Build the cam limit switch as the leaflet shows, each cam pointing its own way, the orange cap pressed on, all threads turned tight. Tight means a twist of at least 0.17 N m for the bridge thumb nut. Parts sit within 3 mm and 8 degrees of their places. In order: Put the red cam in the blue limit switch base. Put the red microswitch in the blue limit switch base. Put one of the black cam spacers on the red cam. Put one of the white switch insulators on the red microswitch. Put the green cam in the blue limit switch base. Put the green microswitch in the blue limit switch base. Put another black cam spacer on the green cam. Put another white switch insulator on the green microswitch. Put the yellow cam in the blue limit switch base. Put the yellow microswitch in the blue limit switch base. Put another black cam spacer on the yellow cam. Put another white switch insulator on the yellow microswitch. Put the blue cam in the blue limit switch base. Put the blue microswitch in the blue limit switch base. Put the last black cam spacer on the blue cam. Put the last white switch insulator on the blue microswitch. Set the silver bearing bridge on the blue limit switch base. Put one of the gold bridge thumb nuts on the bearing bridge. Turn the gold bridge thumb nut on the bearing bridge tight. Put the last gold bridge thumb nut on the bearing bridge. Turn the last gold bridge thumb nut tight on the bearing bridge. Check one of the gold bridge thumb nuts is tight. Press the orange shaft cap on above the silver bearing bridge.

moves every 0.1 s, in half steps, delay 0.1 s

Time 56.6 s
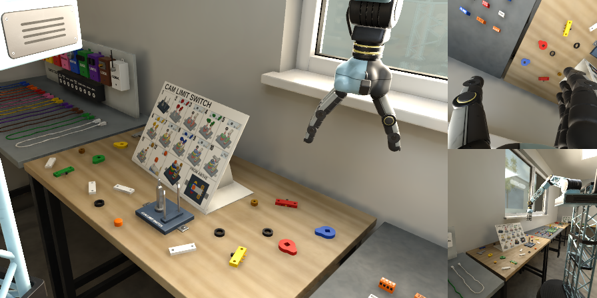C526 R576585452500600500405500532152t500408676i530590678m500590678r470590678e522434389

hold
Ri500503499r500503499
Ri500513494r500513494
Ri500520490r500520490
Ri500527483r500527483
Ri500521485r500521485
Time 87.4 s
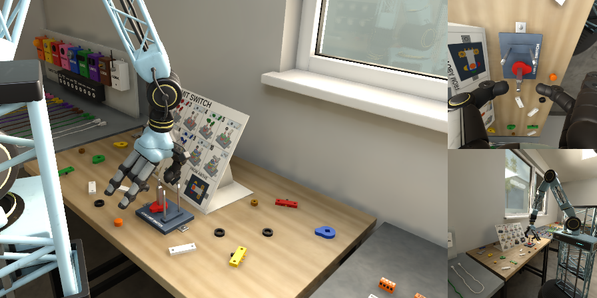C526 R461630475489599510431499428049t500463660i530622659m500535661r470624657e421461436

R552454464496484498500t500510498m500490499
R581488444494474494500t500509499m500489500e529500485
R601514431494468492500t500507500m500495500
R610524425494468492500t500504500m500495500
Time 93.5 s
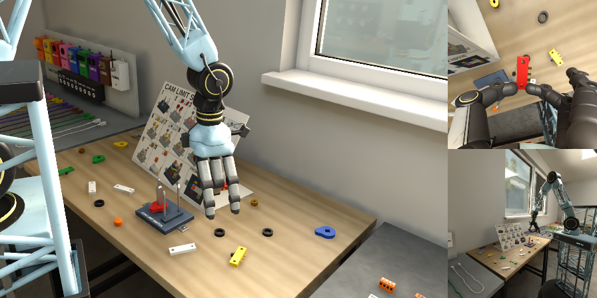C526 R490624454501600500546500411012t500480658i530594676m500516660r470595676e430458422

R394504529500454502500
R414510548500466502500
R442514547498478502500
R464518534500488502500
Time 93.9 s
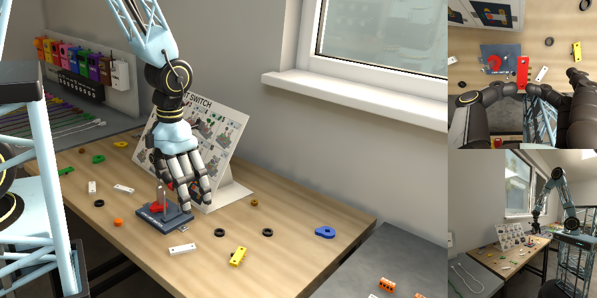C526 R470625460501600500571500429012t500480658i530594676m500516660r470595676e423456422

R483514517
R494508506
R500500502500500500500
hold
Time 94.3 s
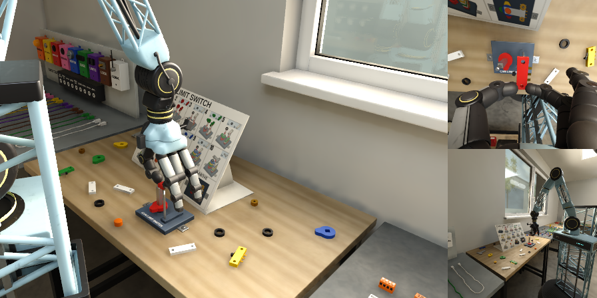C526 R467627463500600500573500432012t500480658i530594676m500516660r470595676e424457424

hold
hold
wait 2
R502502498496500498500
R504506498494500494500
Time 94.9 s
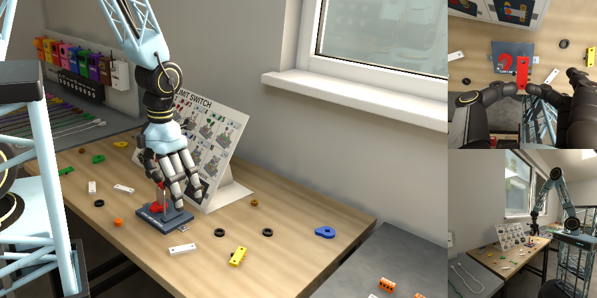C526 R467627463501600499573499432012t500480658i530594676m500516660r470595676e424457424

R502508502
R500508500e504504506
R500508500e508504504
R500512498e510504506
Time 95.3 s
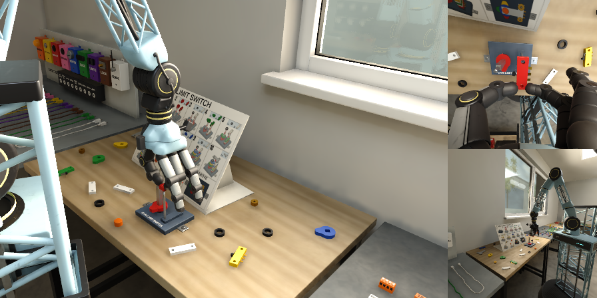C526 R468629463503600498573496432012t500480658i530594676m500516660r470595676e424458427

R500514500e509506512
R500516500e511508513
R500514500e509508512
R500514500e509506512
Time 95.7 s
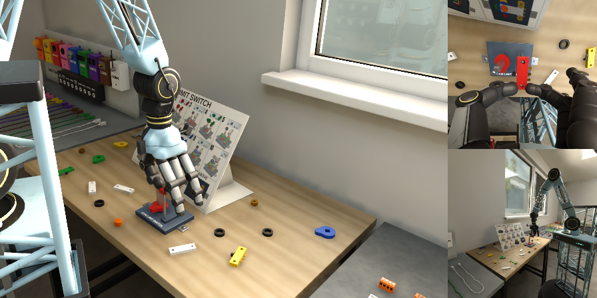C526 R468632463503600497573496432012t500480658i530594676m500516660r470595676e426459429

Re506504508
R500504500
hold
hold
hold
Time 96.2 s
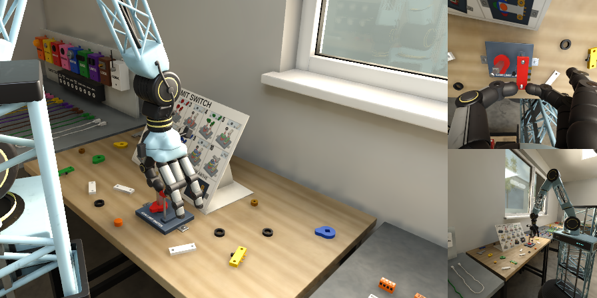C526 R468633463503600497573496432012t500480658i530594676m500516660r470595676e427460430

R500514500500502498500
R498532500498502498500
R498552500
R500560500
R500562498
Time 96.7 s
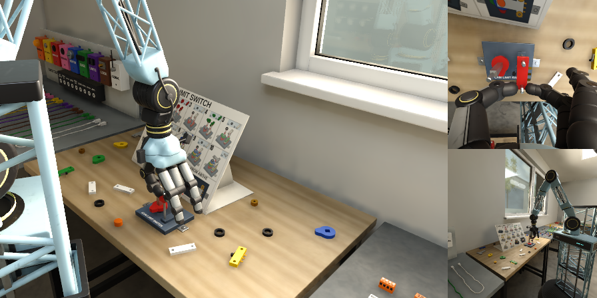C526 R467640463504600496572495431012t500480658i530594676m500516660r470595676e431465439

R500556500
R500542500
R500526500t500503499m500496498
R500510500t500501499m500498499
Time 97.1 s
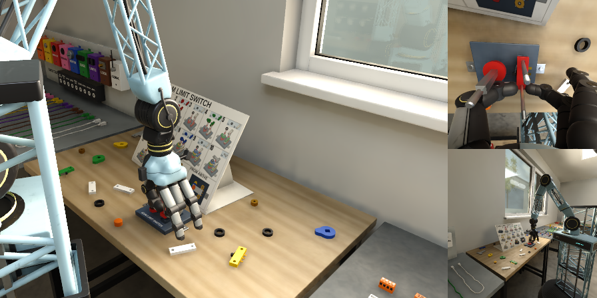C526 R467650463504600496572495431012t500480658i530594676m500516660r470595676e438471446

Rt500499500m500501500
hold
Rt500498500m500502500
Rt500496500i500514493m500505500r500513493
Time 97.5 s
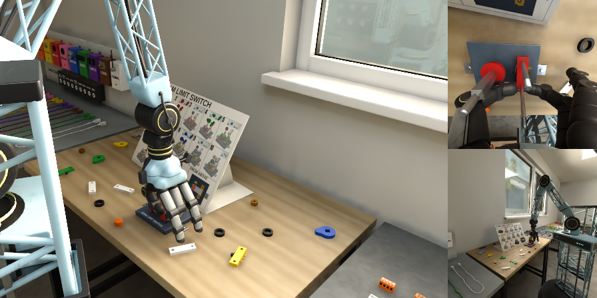C526 R467651463504600497572495431014t500479658i530594676m500516660r470595676e438471446

Rt500497500i500517491m500505500r500517491
Rt500499500i500517490r500517490
Ri500516489r500516489
Ri500513490r500513490
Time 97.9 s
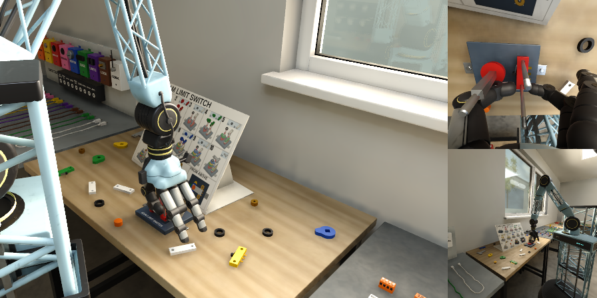C526 R467651463504600497572495431021t500477658i530615665m500521660r470615665e438471446

R500492500i500509493
R500482500i500505496r500504496
R500462500
R500440500r500503497e462462448
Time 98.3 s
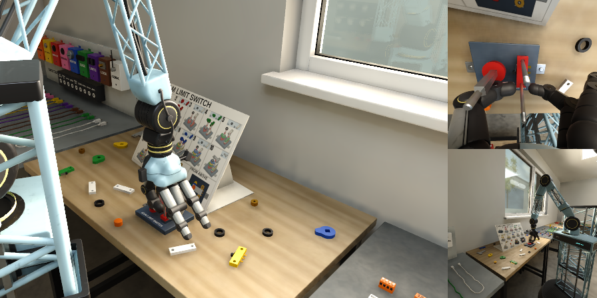C526 R468648463504600497572495431021t500477658i530624658m500521660r470621660e435468443

R498422500i500501499r500503497e449452433
R498412498
R496414502500494500500t500497500m500503499
R492420504500484500500t500496500m500504499r500503497
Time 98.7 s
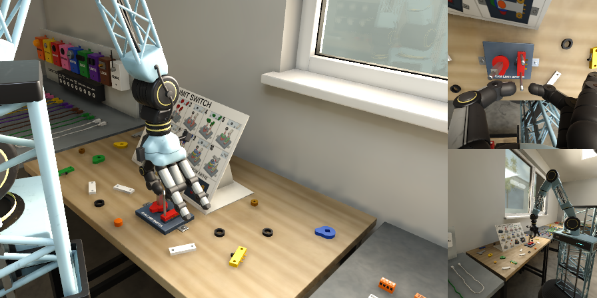C526 R467631463504600497573495432022t500476658i530623658m500522660r470620661e424459429

R482440509500462502500m500503500
R467466516500434502500r500503497
R457492522500414502500r500503497
R451506524500406502500r500503497
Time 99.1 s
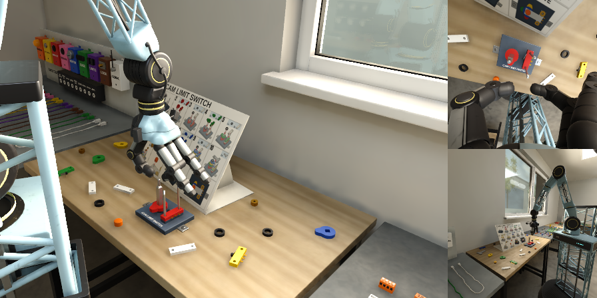C526 R461623466505600499594495466028t500473657i530623658m500525660r470618662e419455420

R451516522500406502500r500503497
R453520522500406502500r500503497
R453524524500406502500
R451526522500406502500r500505496e525508513
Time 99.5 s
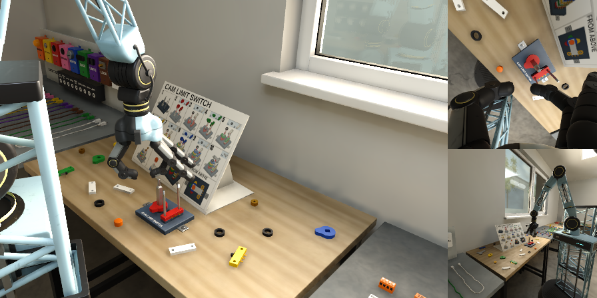C526 R452626470504600501595496531029t500473658i530623658m500525660r470616665e420456421

R451528522500406502500e529512517
R453528522500406502500r500506495e531514522
R453530524498406502500r500505496e529516525
R453530524498406502500r500504496e529518529
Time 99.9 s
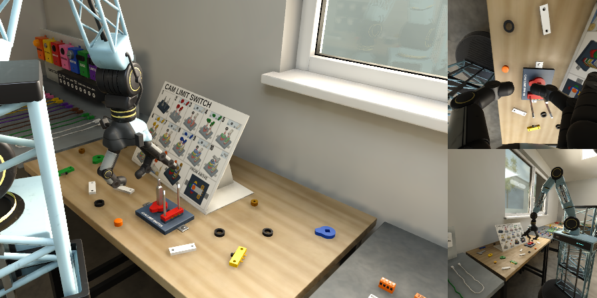C526 R442632475502600502555498583029t500473658i530623658m500525660r470622660e425458426

R453530524500406502500r500503497e529520531
R453530524500408502500e528518535
R451530522500408500500e526522539
R451532524498406500500e522524541
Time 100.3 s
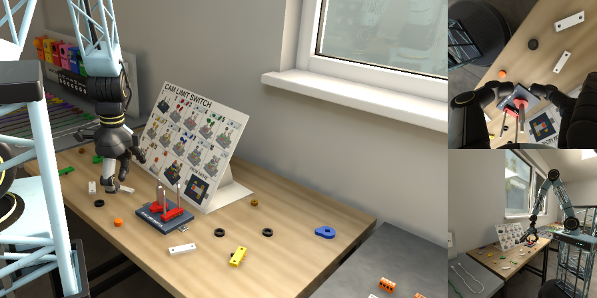C526 R432638479500600501493499600029t500473658i530623658m500525660r470624657e430462433

R451530524498406500500e518526543
R453530524500408500500
R455528520500412500500
R459526518500420500500
